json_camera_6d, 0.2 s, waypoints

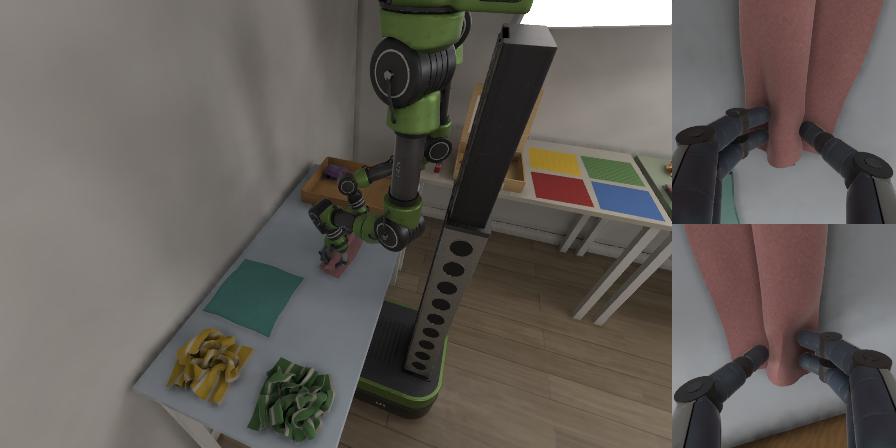R 74 32 1368, -14 70 70, -88 -41 24, 26, tips 0 -22 146, 12 21 147, -12 21 147. L -14 145 1240, -14 70 71, 88 41 -24, 26, tips 0 22 146, 12 -21 147, -12 -21 147. Base. Camera 1760, 0 -75 -66
{"right": {"position": [0.074, 0.032, 1.368], "rotation": [-0.455, 0.585, -0.671, -0.879, -0.414, 0.236], "gripper": 0.026, "thumb": [0.000, -0.022, 0.146], "index": [0.012, 0.021, 0.147], "middle": [-0.012, 0.021, 0.147]}, "left": {"position": [-0.014, 0.145, 1.240], "rotation": [0.459, -0.587, 0.667, 0.878, 0.415, -0.240], "gripper": 0.026, "thumb": [0.000, 0.022, 0.146], "index": [0.012, -0.021, 0.147], "middle": [-0.012, -0.021, 0.147]}, "base": [0.000, 0.000, 0.000]}

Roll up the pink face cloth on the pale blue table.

{"right": {"position": [0.069, 0.027, 1.364], "rotation": [-0.455, 0.591, -0.665, -0.849, -0.514, 0.124], "gripper": 0.058, "thumb": [0.000, -0.039, 0.146], "index": [0.012, 0.038, 0.147], "middle": [-0.012, 0.038, 0.147]}, "left": {"position": [-0.014, 0.145, 1.240], "rotation": [0.459, -0.587, 0.666, 0.878, 0.415, -0.240], "gripper": 0.025, "thumb": [0.000, 0.021, 0.146], "index": [0.012, -0.020, 0.146], "middle": [-0.012, -0.021, 0.147]}, "base": [0.000, 0.000, 0.000]}
